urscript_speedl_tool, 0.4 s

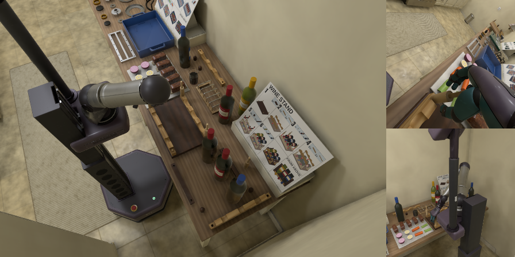R -265 1133 807, 10 99 9, -66 0 75, 41, tips 15 19 124, 24 75 125, 6 75 125, -10 41 66, -21 39 60. Base. Camera 1255, -2 87 49, 100 2 0

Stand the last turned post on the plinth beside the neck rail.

speedl(in_tool([-0.018, -0.003, -0.138, 0.00, 0.00, 0.00]), a=5)
rq_move(145)
set_thumb([0.000, 0.000, 0.000])
set_index([0.000, 0.000, 0.000])
set_middle([0.000, 0.000, 0.000])
set_ring([0.000, 0.000, 0.000])
set_little([0.000, 0.000, 0.000])
set_base([0.000, 0.000, 0.000])
